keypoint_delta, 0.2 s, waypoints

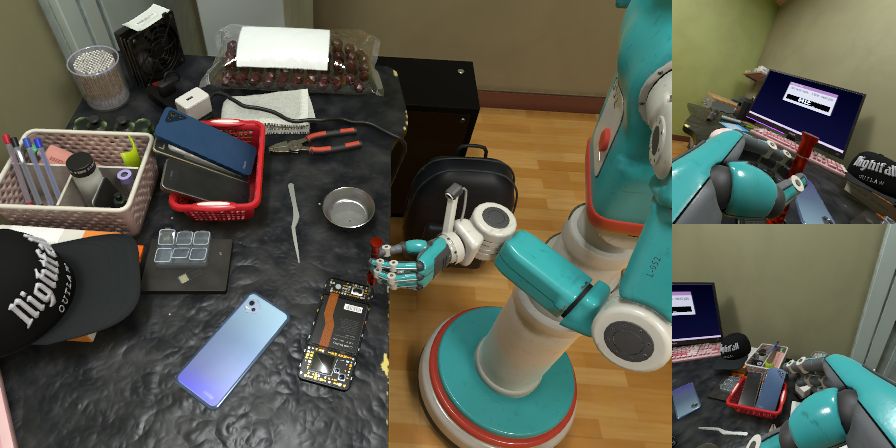R 66 288 688, -17 61 -77, -98 -5 17, 63, tips 10 -8 81, 14 69 82, 3 70 83, -8 70 80, -19 69 68. L 62 528 347, -99 9 12, 14 27 95, 6, tips 13 -26 81, 13 -43 84, 2 -41 84, -8 -38 80, -14 -26 40. Camera 632, 2 80 60, 100 -2 0

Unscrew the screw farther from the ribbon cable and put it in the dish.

R500500499499500500499500500 L488499458532499574520503590t498487494i500511497m500506498r500501500l501500500
